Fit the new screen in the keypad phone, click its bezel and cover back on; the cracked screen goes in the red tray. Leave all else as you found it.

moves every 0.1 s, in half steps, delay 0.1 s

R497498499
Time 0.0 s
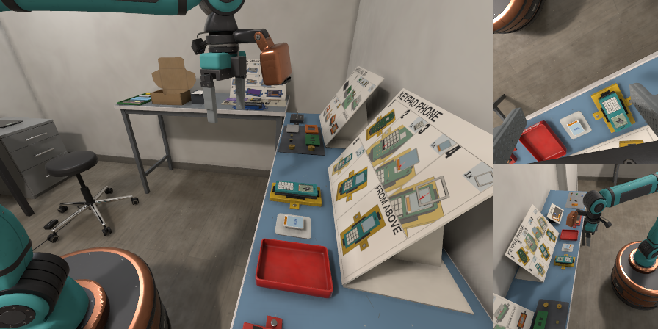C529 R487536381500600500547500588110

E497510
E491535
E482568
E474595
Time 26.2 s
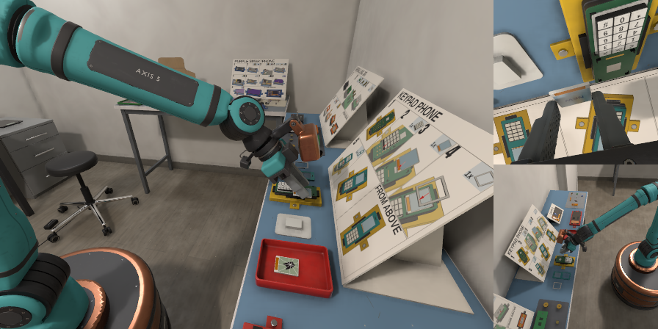C529 R535579366565575489523494597035

R521520553507498502500
R508518525
R502510510
hold
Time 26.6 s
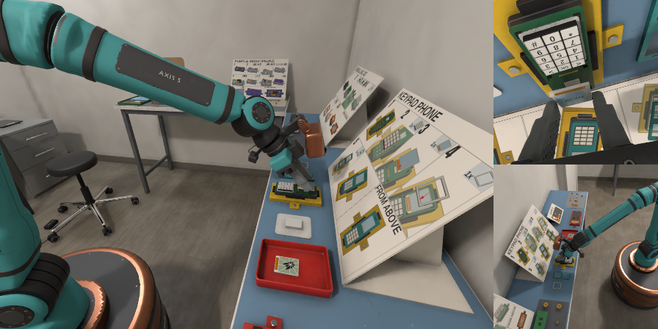C529 R539582375564576492523491597035

hold
hold
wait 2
R496504501504502499500
R496510501508502498500
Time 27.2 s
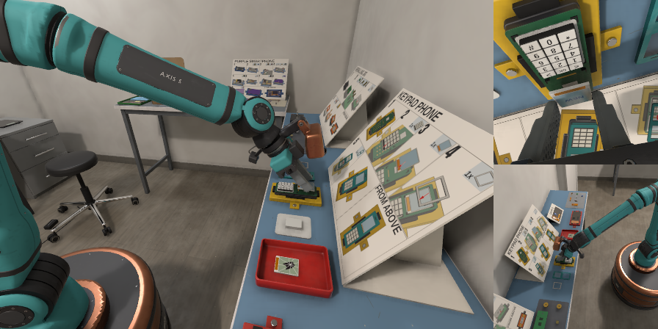C529 R539583375564576492522491597035

R497510497508500498500
R499504494
R501500494497500497500
R499500496490500494500
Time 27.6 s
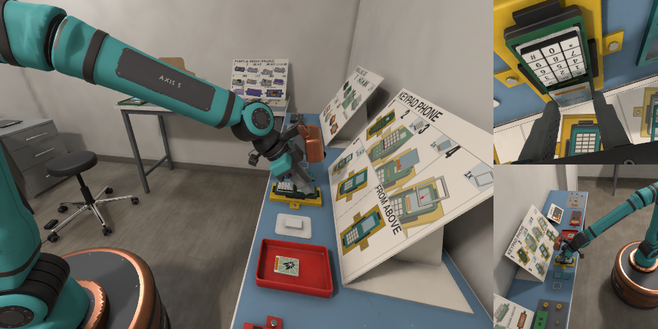C529 R539585375565576495522488597035

R498502499486500491500
R498502500484500491500
R498502500
R498502500
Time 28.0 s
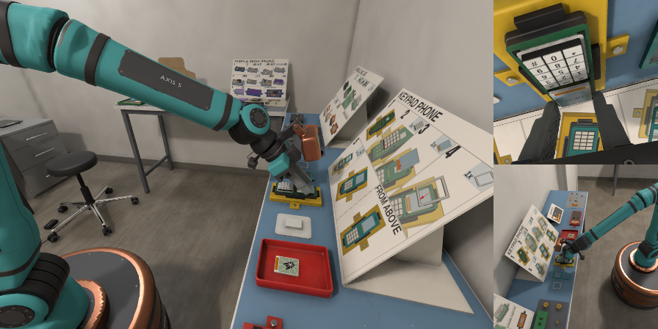C529 R539585375568573489522494597035

R498502500498500498500
R498502498500500498511
hold
hold
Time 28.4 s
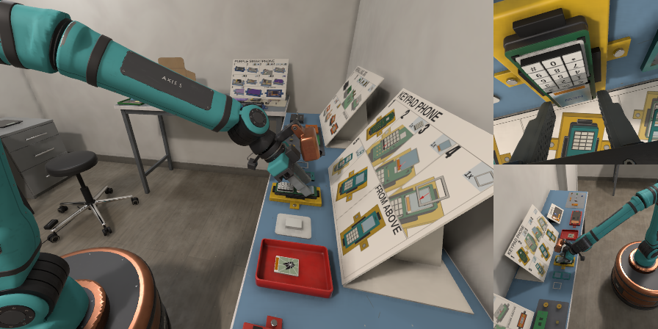C529 R539585375568572488522495597045

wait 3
R498486498
R498472502500500500508
R502460526498500500500
R507460556
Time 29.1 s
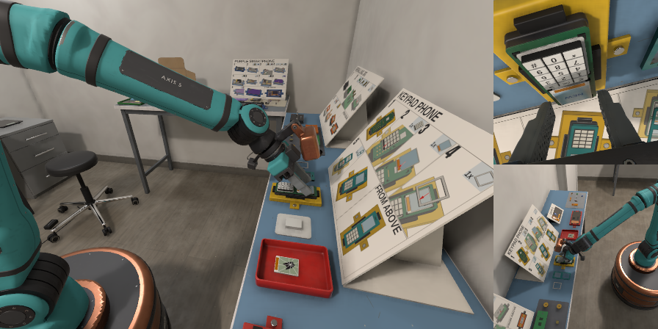C529 R539584375569572488522495597054

R512472588
R517484609498500500500
R517492619496500501500
R517496621
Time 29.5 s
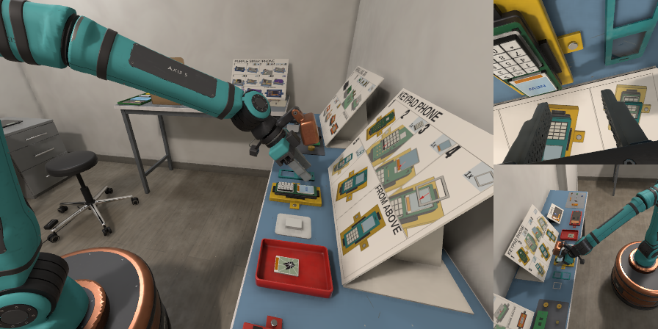C529 R541579387568572487522497597053

R518496623498500500500
R517500619498500500500
R515514607
R512532588498500500500
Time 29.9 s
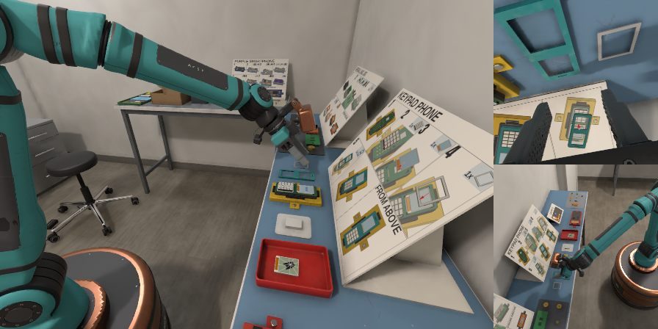C529 R544579408568572485523499597053

R506540554
R502540526
R498526509
hold
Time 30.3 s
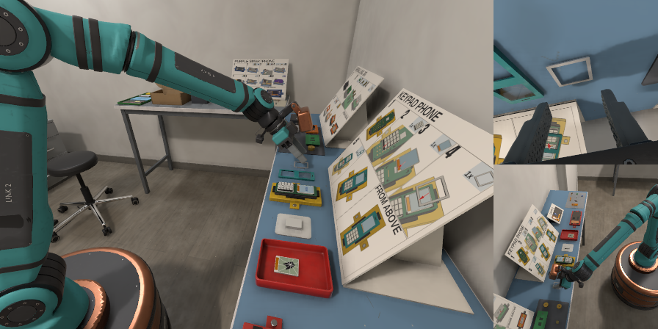C529 R546585419567572484523500597053

hold
hold
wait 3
R498504499
R498512499
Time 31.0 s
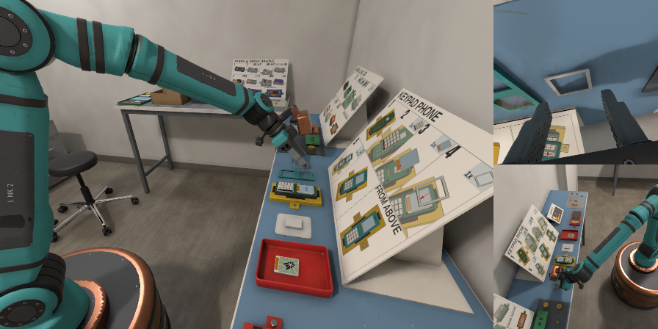C529 R546587420568572485522500597053

R498518499
R498516500
R496510501
hold
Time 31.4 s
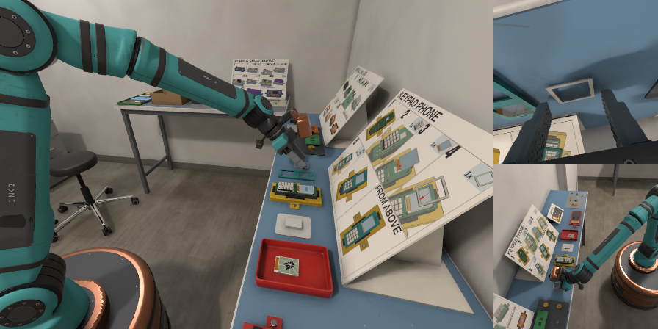C529 R546590419568572484523500597053

hold
hold
R500496498500500500460
R500496498500500500460
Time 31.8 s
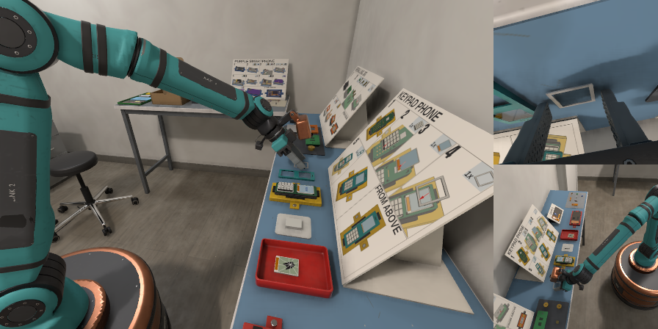C529 R546591420568572484523500597053

R498496499500500500460
hold
hold
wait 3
R498482500
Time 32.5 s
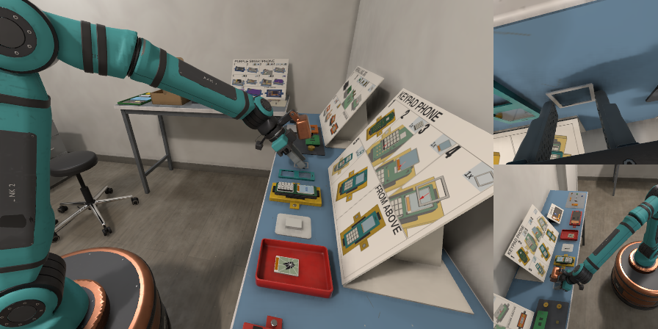C529 R546591419567572484522500597041

R498466499
R496440491
R495426477
R489438443
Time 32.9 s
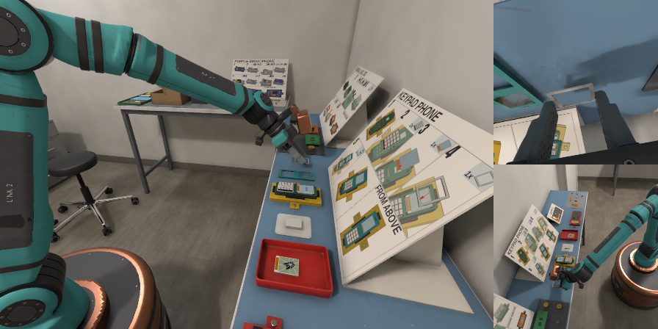C529 R546585419567572484522500597041

R483462409
R480482386
R478494376
R477496374
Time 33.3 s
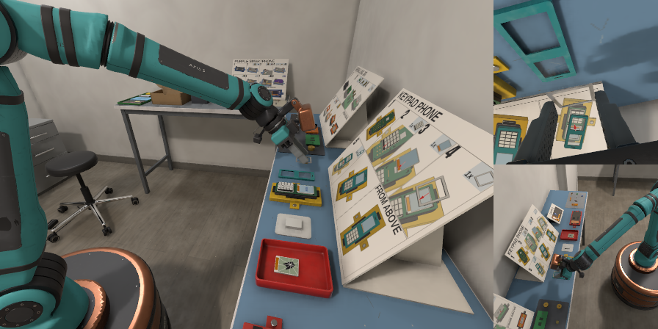C529 R543579404568572485522500597041

R477498374
R477498380
R479500392
R484510422
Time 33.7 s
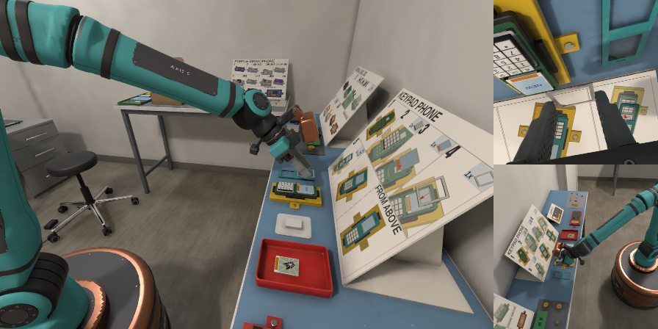C529 R540579384568572485522500598041

R489518451
R493518477
R496510491
hold
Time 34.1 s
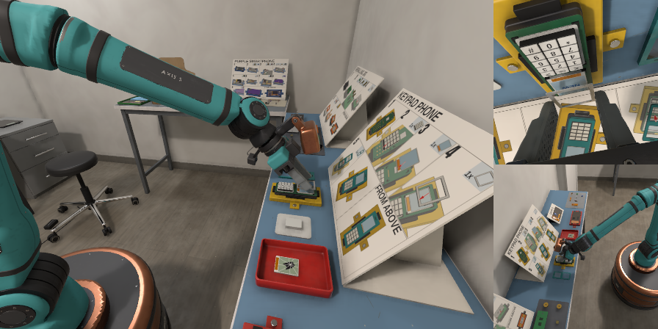C529 R538582376567572485522500597041

hold
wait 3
R498504500
R498510500
R498512500
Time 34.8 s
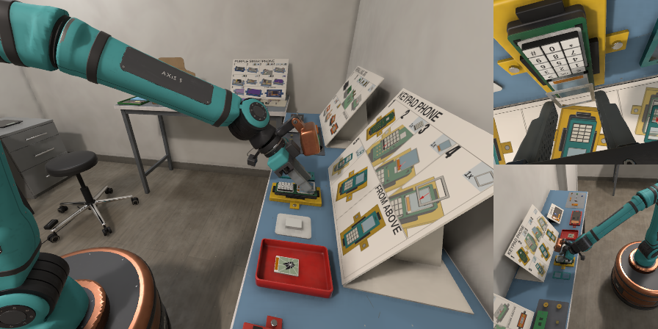C529 R538583376567572484522500597041

R498510499
R498506499
R498502499500500500510
R498498500500500500506
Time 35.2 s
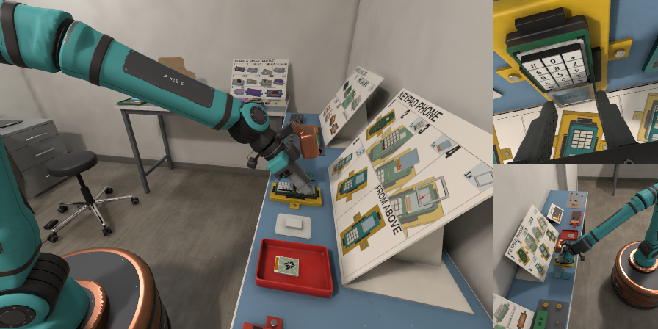C529 R538585376567572484523500597041

hold
hold
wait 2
R498488499
R498480499500500498500
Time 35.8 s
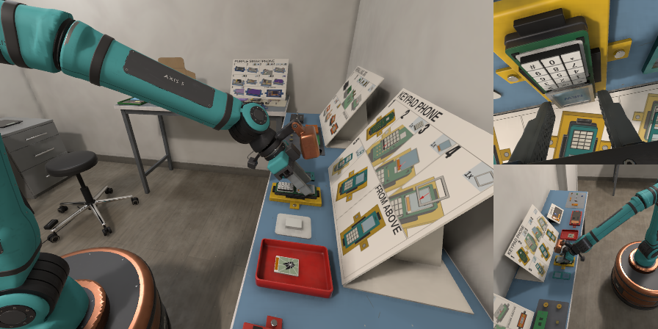C529 R539585376567572484523500597047

hold
R498488499
hold
R498496499500500500486
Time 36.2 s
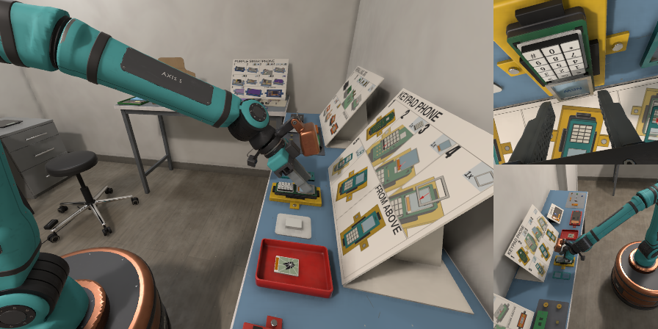C529 R538583376568572484523500597047

hold
hold
hold
R498498500
R498506500
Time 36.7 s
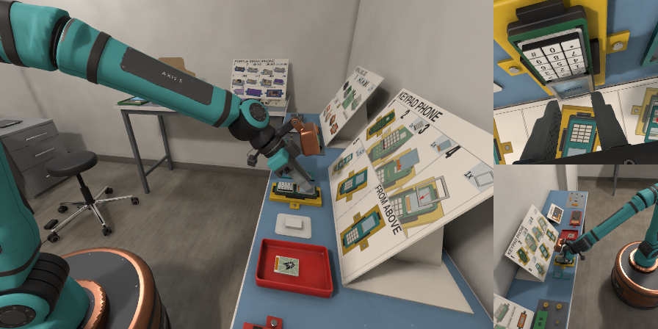C529 R538583375568572484523500597033

R498514500
R498522500
R498524499
R498522499
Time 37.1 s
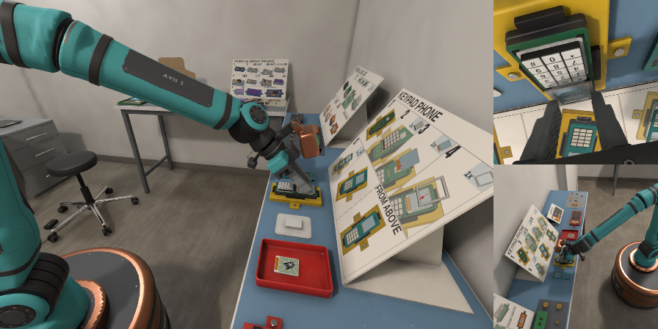C529 R538585376568572484523500597033

R498516499
R500496498
R500476498
R498472499
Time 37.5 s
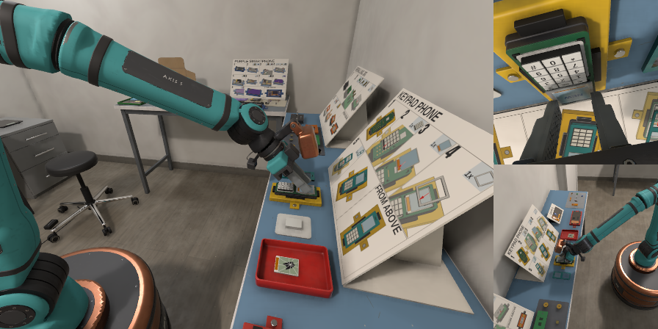C529 R538585376568571484523500597033

hold
R496486499
hold
hold
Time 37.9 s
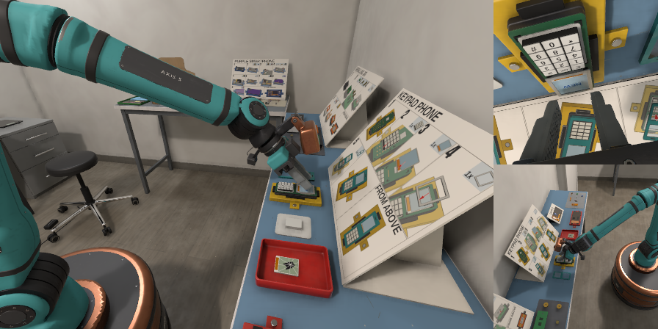C529 R538582375568572484523500597033

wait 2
R499482502
R498468509500500500527
R496466538
R496476573
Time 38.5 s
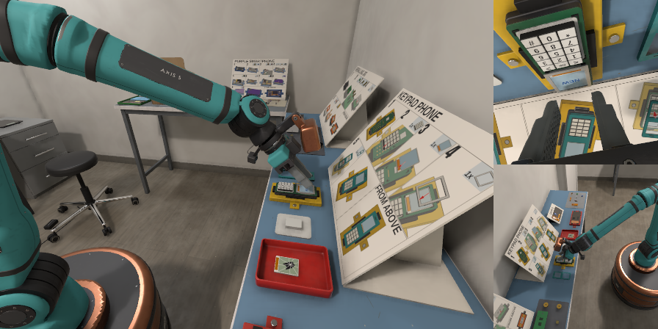C529 R539580376568572484523500597045

R497492603
R499506617
R497522612
R496536596
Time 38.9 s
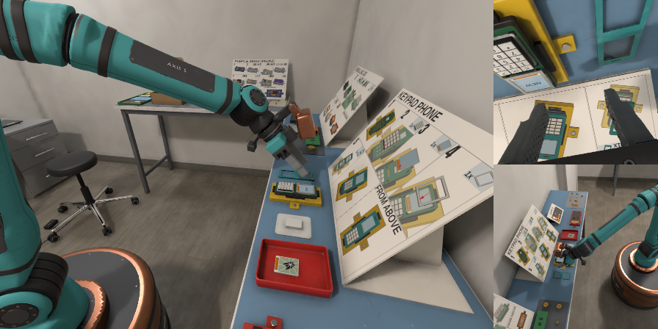C529 R539578390568572484523500597060

R497544564
R498542533
R496530511
hold
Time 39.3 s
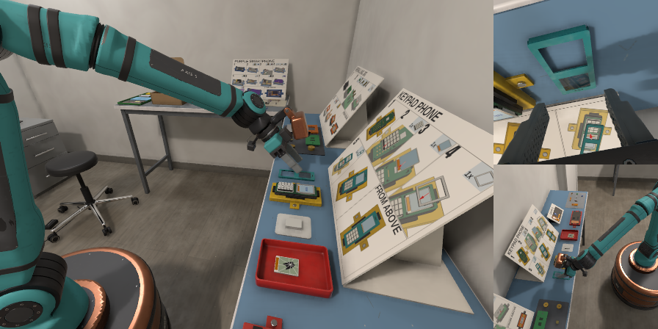C529 R538585403568572484523500597060

hold
hold
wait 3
R500506498
R500514498
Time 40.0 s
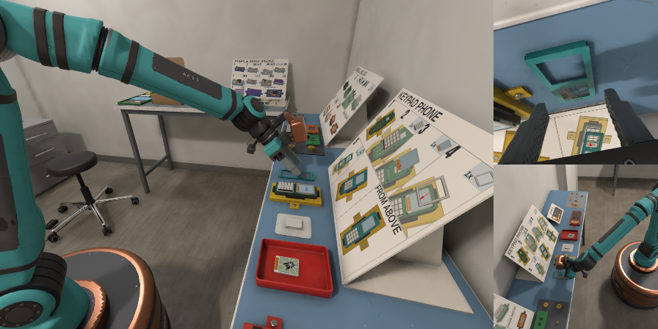C529 R538587403568572484523500597060

R500520498
R498518499
R498512499
hold
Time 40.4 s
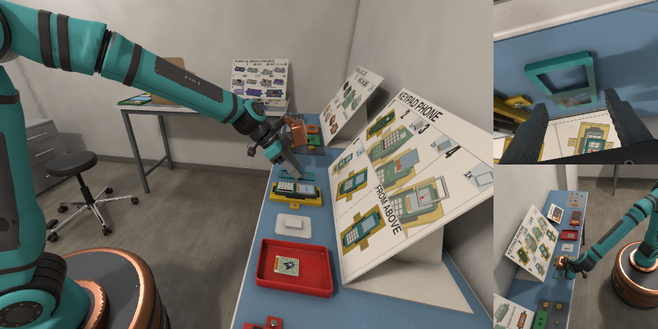C529 R538590403568572484523500597060

hold
hold
R498498499500500500460
R498498499500500500460
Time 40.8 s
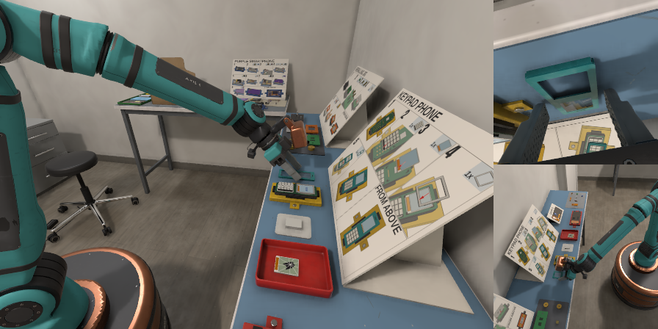C529 R538591403568572484523500597060

R498496499500500500460
R498496500500500500490
R498496500500500500490
R498498500500500500490
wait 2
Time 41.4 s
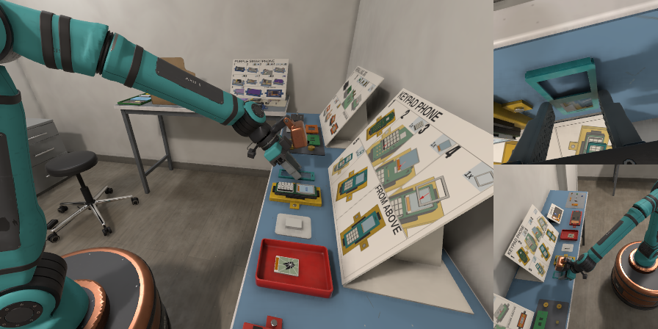C529 R538591403568572484523500597047

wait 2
R498482499
R497464497
R494438485
R490424467
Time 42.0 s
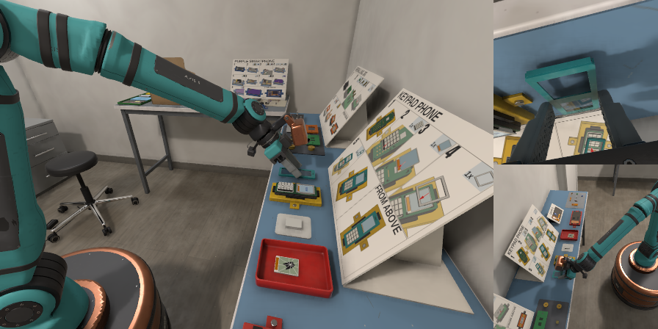C529 R539588403567572484523500597047

R482438432
R475464401
R473486383
R472496385
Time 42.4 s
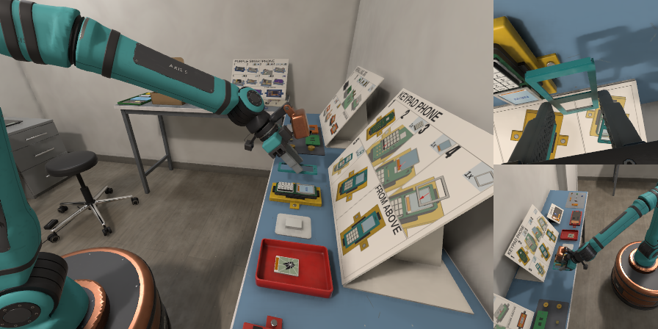C529 R536579391567572485522500597047

R478508413
R485518444
R491518471
hold
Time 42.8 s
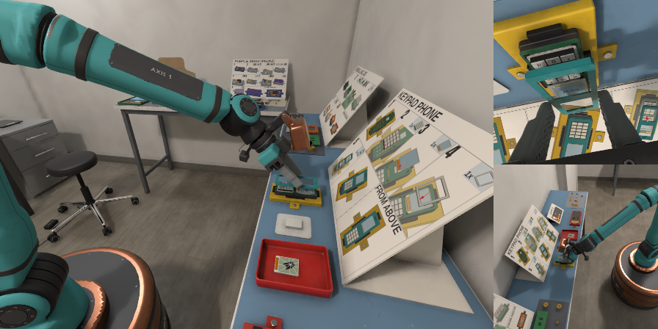C529 R533581378568572484522500597047

hold
R498498499
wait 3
R498504500
R498510500
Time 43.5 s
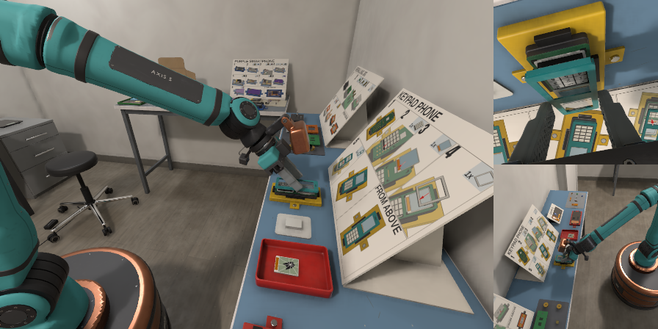C529 R533582377567572484523500597047

R498514500
R498510499
R496506499
R498500499500500498510
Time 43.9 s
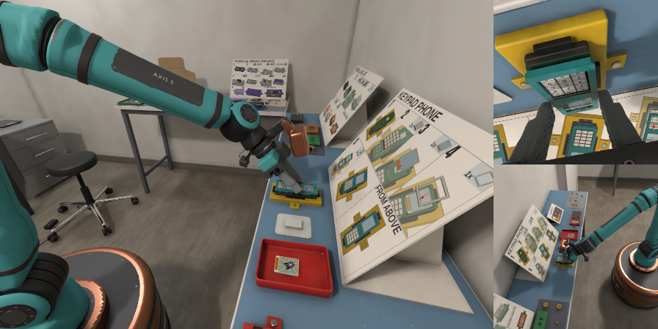C529 R533585377567572484523500597047

R498498499500500500506
hold
hold
hold
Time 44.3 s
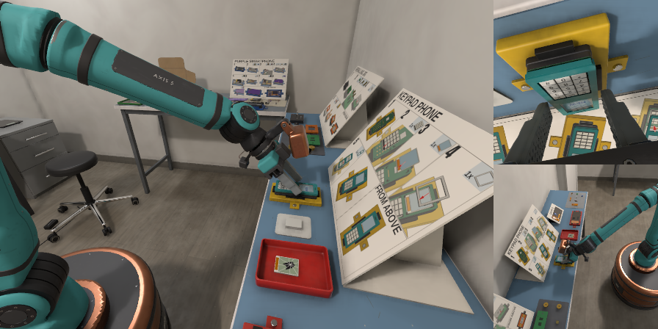C529 R533585377567572484523500597053

hold
R496488501
R496480501
R496478501
hold
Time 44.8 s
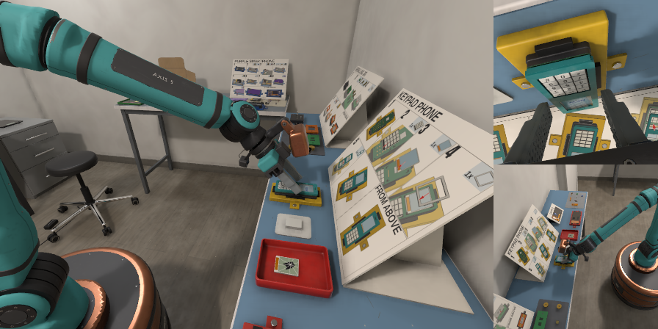C529 R532584377567572484523500597053

hold
hold
R498498499500500498486
hold
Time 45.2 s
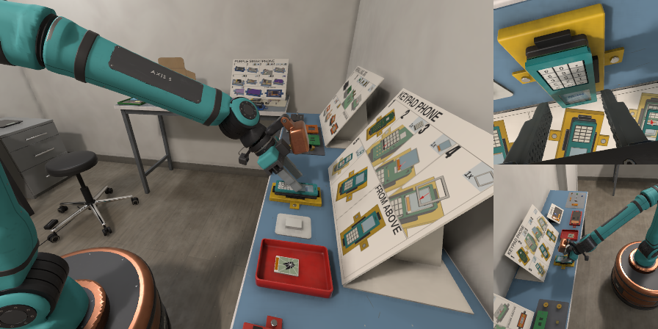C529 R532582377567572484523500597053

hold
hold
hold
R498506500
R498514500
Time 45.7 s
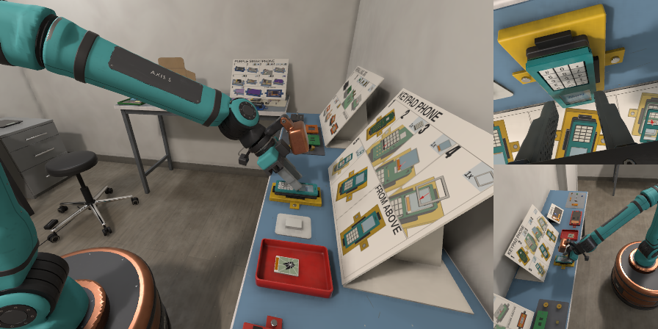C529 R532583377568572484523500597039

R498524499
R498526499
R498526499
R498520499500500502500
